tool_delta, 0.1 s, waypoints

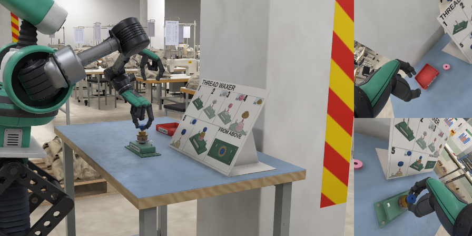R -129 338 1627, 0 100 0, 91 0 -41, 18, tips 14 31 123, 25 65 125, 6 64 124, -10 42 56, -22 42 51. L -108 188 1921, 0 100 -1, -98 0 -21, 42, tips 15 -18 124, 24 -75 125, 6 -75 125, -10 -40 66, -21 -39 60. Base. Camera 438, 0 19 98, 100 -1 0

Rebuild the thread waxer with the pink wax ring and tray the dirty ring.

R497503500500499420485t502524491i497488496m500490497r500500500l501500500 L500501500500500500501t500500500i500501500m500500500r500500499l501500500 B501500500
